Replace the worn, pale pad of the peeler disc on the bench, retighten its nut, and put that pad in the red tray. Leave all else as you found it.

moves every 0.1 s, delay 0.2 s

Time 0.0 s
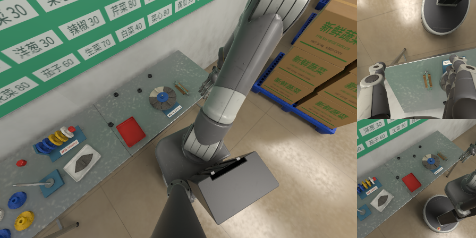C567 R557687392500600500410500456152t500408676i530590678m500590678r470590678e546538335

hold
B502500504
B507500516
B513500532
R497500502 B519501546
B524501557
B528502564
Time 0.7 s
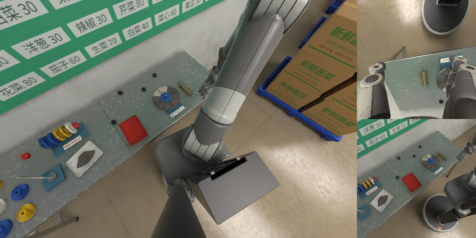C567 R557687392500600500410500456152t500408676i530590678m500590678r470590678e547538333

B529502569
R499500500 B529502569
B528502565
R500500499 B525501558
B521501548
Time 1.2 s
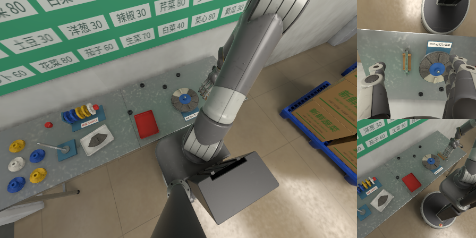C567 R557687392500600500410500456152t500408676i530590678m500590678r470590678e548538332

B515501536
B509500521
R502500498
hold
hold
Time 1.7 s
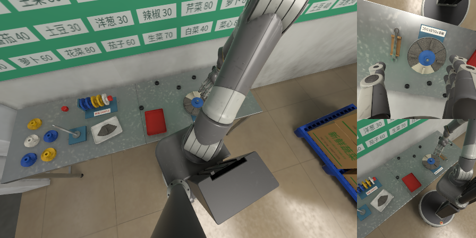C567 R557688392500600500410500456152t500408676i530590678m500590678r470590678e546538334

hold
hold
hold
hold
R502503501500509500500t500506500i500494500m500494500r500494500
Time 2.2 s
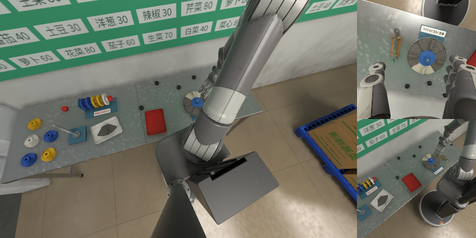C567 R557688391500600500410500456152t500408676i530590678m500590678r470590678e546538334

R505507502500520500500t500512500i500488500m500488500r500488500
R508512504500531501500i500489500m500489500r500489500
R511515505500540501500t500510499i500490499m500490499r500490499
R511517505500545501500t500508499i500490499m500489499r500489499
R511517505500546501500t500507500i500489500m500489500r500489500
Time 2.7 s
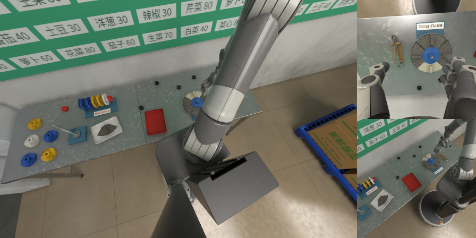C567 R560692393499600500400499491136t500419676i530578679m500578679r470578679e546540338

R512517506501546501500t500506500i500488500m500488500r500488500
R512517505501546500500t500507500i500487500m500487500r500487500
R512517505501547500500t500507500i500488500m500488500r500488500
R511517505501547501500t500508499i500488500m500488500r500488500
R511517505501546500500t500509499i500488500m500488500r500488500
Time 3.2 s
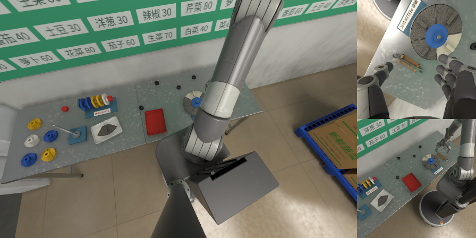C567 R566701396498600502431498572109t500429676i530561678m500561678r470561678e544548347

R512517505501546500500t500510500i500495500m500495500r500495500
R511517505501546500500t500511500i500495500m500495500r500495500e488517517
R511517505501546499500t500511500i500497500m500497500r500497500e485518518
R511517506501546499500t500511500e485519518
R511518506502546499500t500502500i500497500m500497500r500497500e484521518
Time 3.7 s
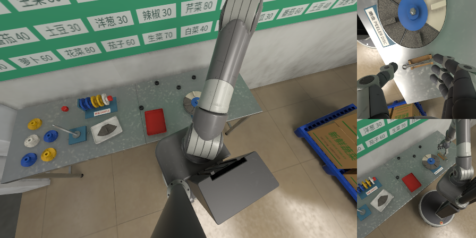C567 R573711399500600504514496599084t500441676i530549678m500549678r470549678e539556356

R511518505502547499500t500512499i500492499m500492499r500492499
R512519506501546499500t500502500i500499500m500499500r500499500
R517523509501542499500t500513499i500495500m500495500r500495500
R521528511501535499500t500499500i500504500m500504500r500504500
R520525509500520499500t500499500i500503500m500503500r500503500
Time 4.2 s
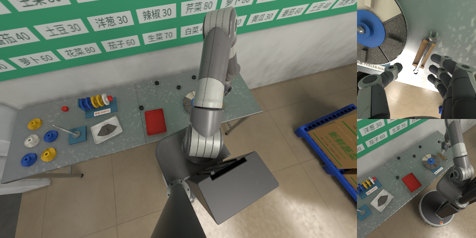C567 R580721402505600503586494552068t500452676i530544678m500543678r470543678e530570366

R515518507500506499500
R508509503
hold
hold
hold
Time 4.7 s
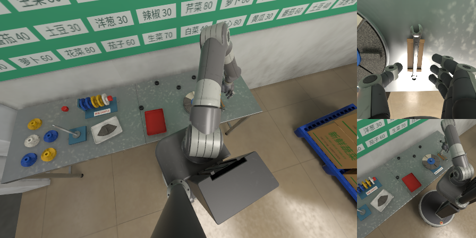C567 R588731406507600501596493528071t500452676i530546678m500546678r470546678e531585372

R498510500t500504500i500496500m500496500r500496500
R495520500t500505500i500495500m500495500r500495500
R494523500
R494522500t500505500i500495500m500495500r500495500
R494523499t500505500i500495500m500495500r500495500
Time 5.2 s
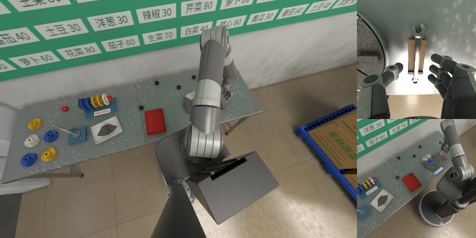C567 R586737406507600502596493528065t500455676i530543678m500543678r470543678e531588373

R495522500t500505500i500495500m500495500r500495500
R497518500t500505500i500495500m500495500r500495500
R499513500t500505500i500495500m500495500r500495500
R500506501t500505500i500495500m500495500r500495500
Rt500505500i500495500m500495500r500495500
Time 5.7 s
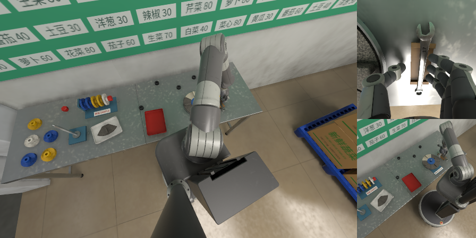C567 R584748406507600502596493528052t500461676i530537678m500536678r470536678e532596375

Rt500505500i500495500m500495500r500495500
Rt500505500i500495500m500495500r500495500
R500500499t500505500i500495500m500495500r500495500
Rt500505500i500495500m500495500r500495500
Rt500505500i500495500m500495500r500495500
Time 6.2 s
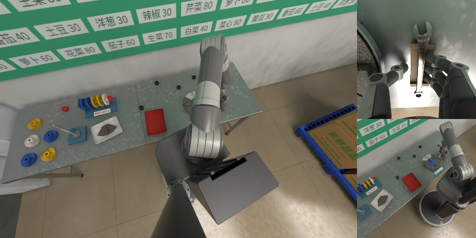C567 R584749406507600502596493528038t500468676i530530678m500529678r470529678e533598375

Rt500505500i500495500m500495500r500495500
Rt500505500i500495500m500495500r500495500
Rt500505500i500495500m500495500r500495500
Rt500505500i500495500m500495500r500495500
Rt500505500i500495500m500495500r500495500
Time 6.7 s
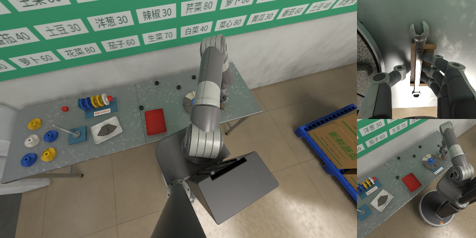C567 R584749406507600502596493528025t500474676i530523678m500522678r470522678e533598375

Rt500505500i500495500m500495500r500495500
Rt500505500i500495500m500495500r500495500
Rt500501500i500499500m500499500r500499500
Rt500511496i500495498m500495498r500495498
Rt500522489i500489495m500489495r500489495
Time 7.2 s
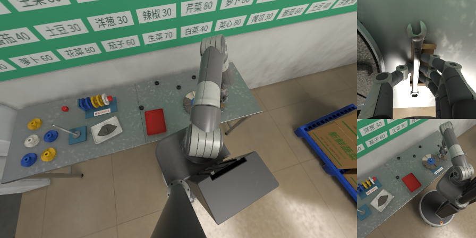C567 R584749406507600502596493528015t500479676i530517679m500517678r470517678e533598375

Rt500530484i500484493m500484493r500484493
hold
Ri500484494m500484494
Rt500528486r500484494
hold
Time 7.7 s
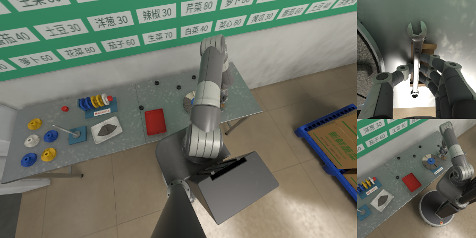C567 R584749406507600502596493528011t500482675i530517678m500516678r470516678e533598375

hold
R500498500
R500491500
R500484500
R499482500
R499484500
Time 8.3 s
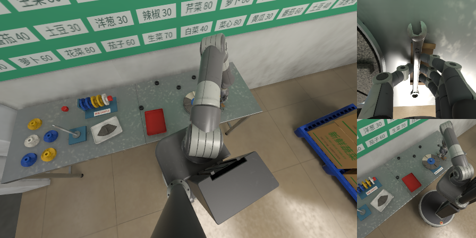C567 R584747406507600502596493528011t500482675i530517678m500516678r470516678e533597375

R500491500
hold
hold
hold
R500489500
R499476499
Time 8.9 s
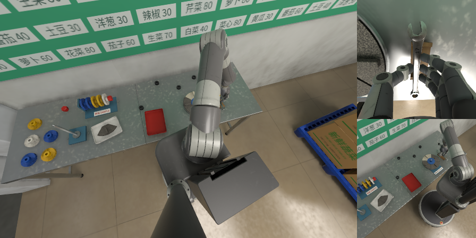C567 R584742406507600502596493528011t500482675i530517678m500516678r470516678e531591374

R495462498500502500500
R489455497500507500500
R472463493499517500500
R456477489498526500500
R446489487498531499500
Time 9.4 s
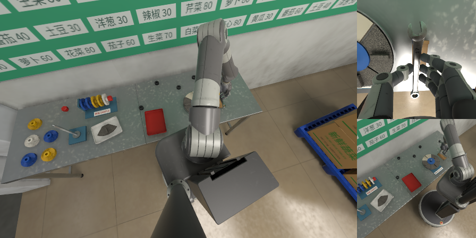C567 R581727405507600502597493524011t500482675i530517678m500516678r470516678e526580371

R444497486498533499500e436503494
R444500485498534499500
R445500485498534499500
R445500485498533500500
R445500485498533501500
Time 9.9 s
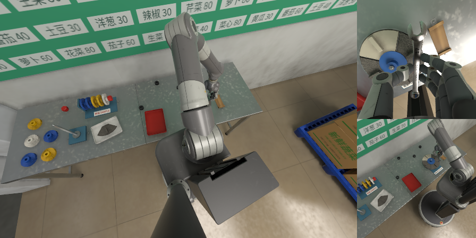C567 R554720398507600495594491467011t500482675i530517678m500516678r470516678e495576367

R445501485497534501500
R446501485497534501500
R447503485498532501500
R452506487499529501500
R469515491499520501500
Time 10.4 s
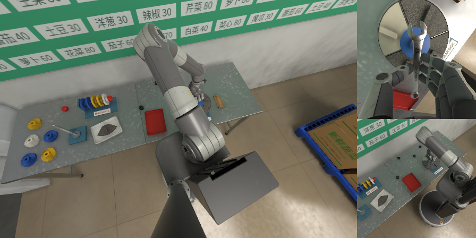C567 R523721389501599488555489417011t500482675i530517678m500516678r470516678e469579357

R487521496499509501500
R499516501
R503507502t500527487i500483493m500483493r500483493
R502502502
R502501501
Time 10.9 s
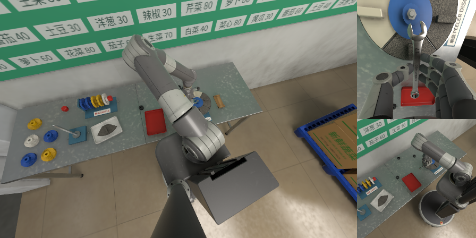C567 R509728385497599487528488405011t500482675i530517678m500516678r470516678e460586354

hold
hold
R500499500
hold
R500500500
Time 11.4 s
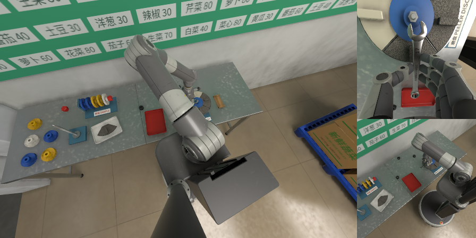C567 R510729386497599487528489405011t500482675i530517678m500516678r470516678e461586355

R500505501500501499500
R500509501
R501507502
R503503503
R504501501
R503500497500499500500
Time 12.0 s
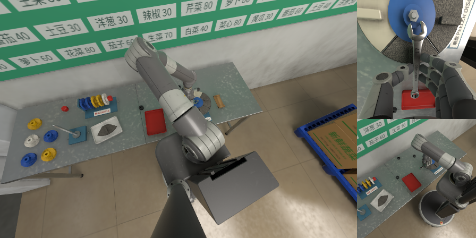C567 R510732387497599487527488405011t500482675i530517678m500516678r470516678e461589356

R504499492500493500500
R506499488500486500500
R508499487500484500500
R508499489500485500500
R506499496500491500500
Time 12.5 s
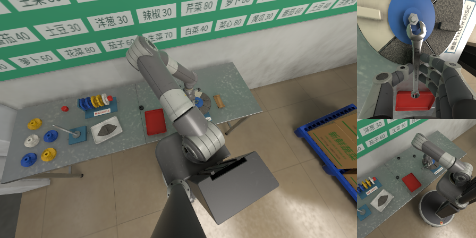C567 R513732384499599487538488408011t500481675i530516678m500516678r470516678e462588356

R504500502
R502500503
hold
R500499500500500500500
hold
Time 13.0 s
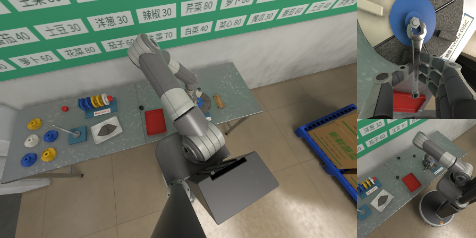C567 R515732382500599487551488414011t500481675i530516678m500516678r470516678e464586357

hold
R503500503
R507500505500497500500
R511499498500487500500
R514499488500475500500
R520499483500466500500e512489504
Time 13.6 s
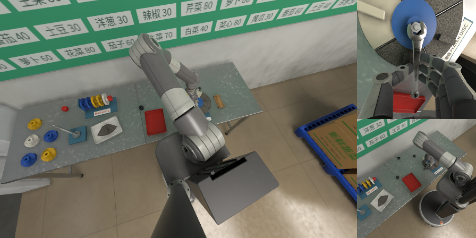C567 R517732383501599487554488417011t500481675i530516678m500516678r470516678e465587358

R525499482500461500500
R527500486500461500500
R527499490500462500500
R527499494500464500500
R526499498500465500500
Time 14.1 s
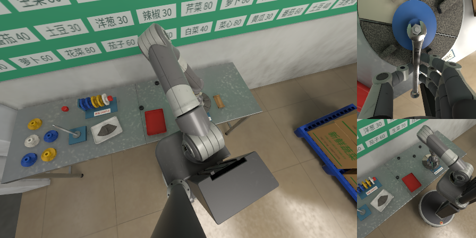C567 R530733375509599490594489468011t500481675i530516678m500516678r470516678e474581361

R525499501500467500500
R524499504500468500500
R523499507500469500500e542490505
R522499510500469500500e541492503
R520499512500469500500e541493501
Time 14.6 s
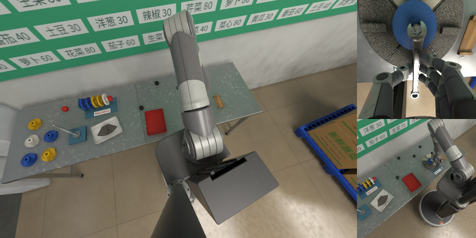C567 R542732375513599497596489526011t500481675i530516678m500516678r470516678e497573366

R519499515500468500500e538495500
R519499519500465500500e532497500
R517499523500462500500e527500500
R514499527501460500500e522502500
R510499530501459501500e519503500
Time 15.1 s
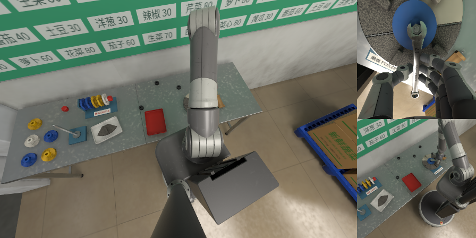C567 R554732384512599505557489581011t500481675i530516678m500516678r470516678e517570367

R505499531500459500500e515504501
R501499532500459500500e511505501
R495499531500459500500e509506502
R491499529500459500500e507506502
R486499528501459500500e505506502
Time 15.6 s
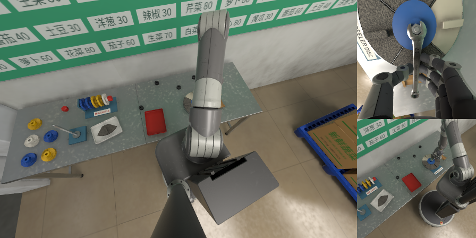C567 R558732401504599512482489598011t500481675i530516678m500516678r470516678e526572368

R482499526501459500500
R478499522500459500500
R475499519500459500500
R472499514500459501500
R470499510500459501500
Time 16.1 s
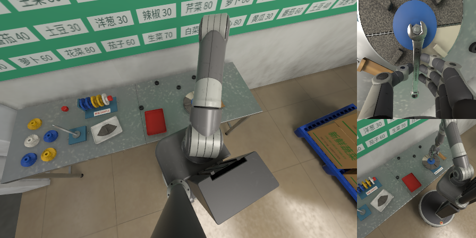C567 R548732415495599512418489556011t500481675i530517678m500516678r470516678e527575369

R469499505500459500500e496502502
R469499500500459500500e494501501
R469499495500460500500t500526488e496500500
R470499490500460501500
R473499485500460501500e509497498
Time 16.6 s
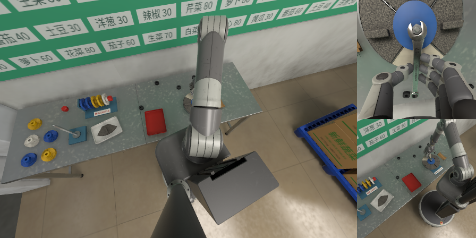C567 R531732418488599504403489481011t500481675i530517678m500516678r470516678e526576370

R476499483500462500500e516497497
R483499485500471500500e515497497
R490499489500481501500e512499498
R495500495500491501500e507500499
R499500499499497500500e502501500
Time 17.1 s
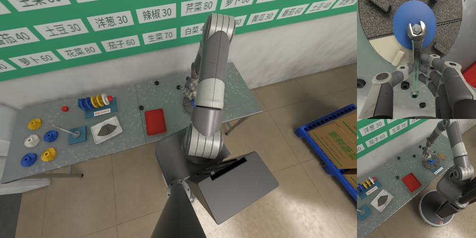C567 R518732410488599496435489425011t500481675i530516678m500516678r470516678e530575369

hold
hold
R499499502500502500500
R497499503500503500500
R491499505
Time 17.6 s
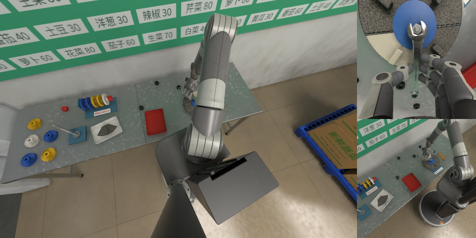C567 R518732410488599494439488422011t500481675i530516678m500516678r470515678e532575369

R489498508500503500500
R498495517500515500500
R512493525500529500500
R527495526500540500500
R537498523500545500500
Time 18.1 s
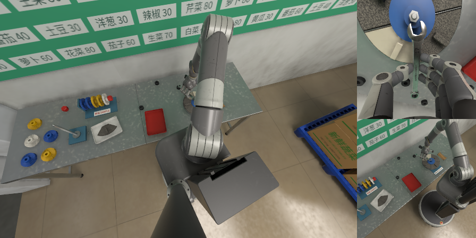C567 R516730416487599497426488434011t500481675i530516678m500516678r470515678e529576369

R543499516501546500500
R546499508501547499500e505499499
R547500499500547499500e504497498
R545500492500547500500e505496497
R543499483500547500500e505493496
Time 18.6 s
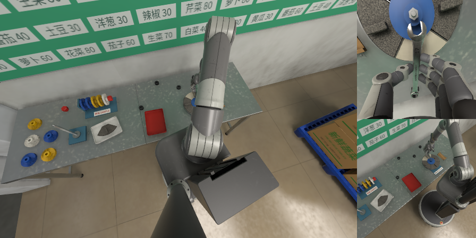C567 R537729425490599508402489514011t500481675i530516678m500516678r470515678e532577369

R540499476500546500500e504491495
R534499469500546499500
R528500463500547499500
R521499459500547499500
R514499456500546500500
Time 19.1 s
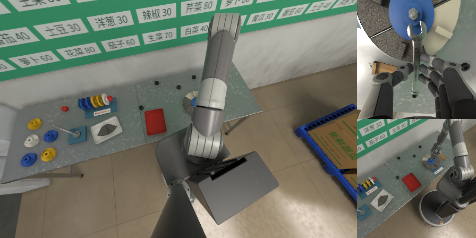C567 R559729413499599513450488586011t500481675i530516678m500516678r470515678e535573367

R505500454500546500500
R498500454499546500500
R489500455499546500500
R481500458500546500500
R477500465500542500500e497493497
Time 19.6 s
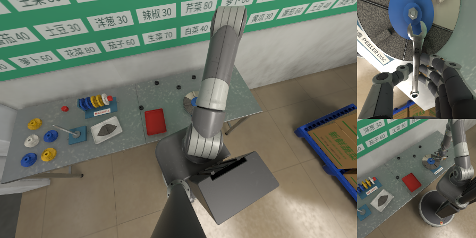C567 R563729389510599509536488592011t500481675i530516678m500516678r470515678e535567363

R475500472499538500500e499495498
R469501476499538500500e502497498
R460501476499545501500e493498500
R456500482500546500500e493500501
R454500491500546500500e497502502
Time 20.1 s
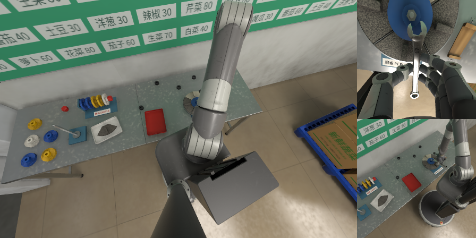C567 R549729371513599499592488538011t500481675i530516678m500516678r470515678e537563361

R454500500500547501500e497504503
R454500508500547501500e496506504
R456500516500547500500e498507504
R460500524499547501500e499509505
R466500531500547501500e505510505
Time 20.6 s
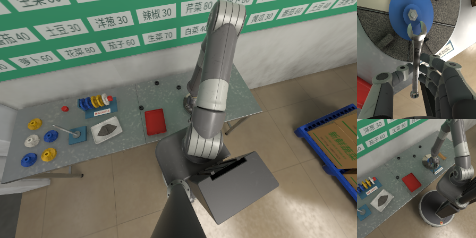C567 R524729370508599489587488452011t500481675i530516678m500516678r470515678e532564362

R472500536500546501500e518515505
R480501535500541501500e526517504
R488501529500533500500e522516503
R494503520501522500500e516513502
R499504510501510501500e512509501
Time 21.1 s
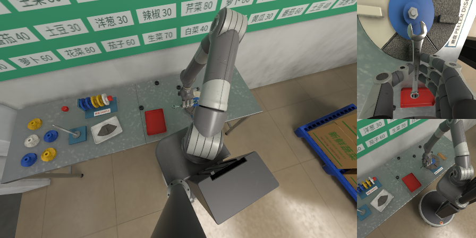C567 R508730387497599487523488403011t500481675i530516678m500516678r470515678e537570365

R503503503e509505500
Re505502500
R502500501
hold
hold
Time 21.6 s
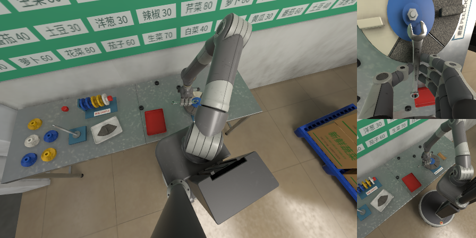C567 R508731391494599488509488401011t500481675i530516678m500516678r470515678e543575366

hold
R502500500501499500500
R504500500502499500500
R504500499502499500500
R503500497501498500500
R503500492500493500500
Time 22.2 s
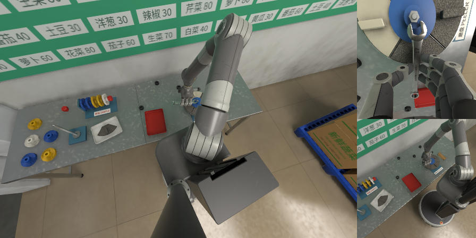C567 R509732392494599489510490401011t500481675i530516678m500516678r470515678e543575366

R504500487500487499500
R505499486500483499500
R506499487500484500500
R506500494500491500500
R505500501
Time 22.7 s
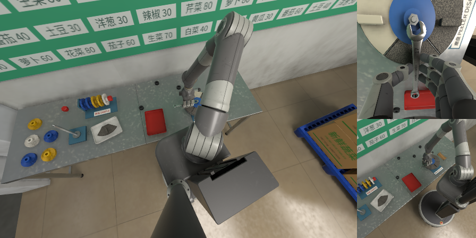C567 R511732387497599489528491404011t500481675i530516678m500516678r470515678e543573365

hold
hold
hold
R503499503
R507499504500498500500
